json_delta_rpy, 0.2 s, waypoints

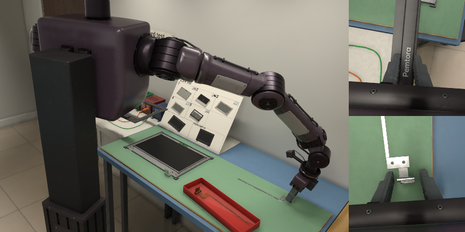R 374 -624 35, 9 26 -96, 95 -31 0, 42. L 508 284 144, -11 -41 -91, -97 25 0, 21. Base. Camera -702 -593 781, 83 37 -41, 42 -90 5

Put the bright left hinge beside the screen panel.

{"right": {"position": {"x": 0.0, "y": 0.1, "z": 0.5}, "rotation": {"roll": 0.1, "pitch": 0.1, "yaw": 0.0}, "grip": 0.02}, "left": {"position": {"x": -0.1, "y": 0.0, "z": 0.3}, "rotation": {"roll": -0.1, "pitch": -0.1, "yaw": 0.0}, "grip": 0.00}, "base": {"forward": 0.0, "left": -0.1, "turn_left": 0.0}}
